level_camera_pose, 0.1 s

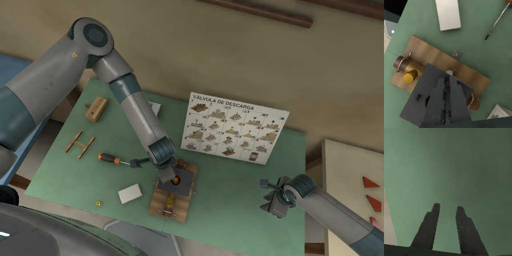R 377 889 133, 0 100 0, 48 0 88, 31. L -25 897 232, 2 100 -5, -42 5 91, 8. Base. Camera 1037, 9 89 45, 100 -10 0
R594722283500600500548500588031 L494724308502600495458505591008 B500500500

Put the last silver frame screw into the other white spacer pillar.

R594722283501600500548500588031 L494725308502600494480506598000
